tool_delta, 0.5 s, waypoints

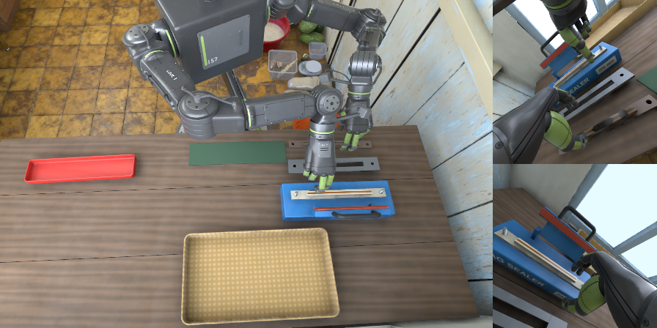R 212 753 298, -1 100 -7, 3 -7 -100, 55, tips 15 12 124, 23 82 126, 6 81 125, -10 41 63, -21 38 57. L 312 788 441, 1 100 -6, -4 6 100, 56, tips 14 -11 124, 24 -82 126, 6 -82 126, -10 -39 63, -22 -40 56. Base. Camera 869, 1 92 40, 100 -1 0

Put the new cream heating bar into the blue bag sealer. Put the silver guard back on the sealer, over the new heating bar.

R454419543508501500501t500500500i500500500m500500500r500499503l500500502 L397441517494501500499t500500500i500501500m500500500r500499502l500500503 B500500500
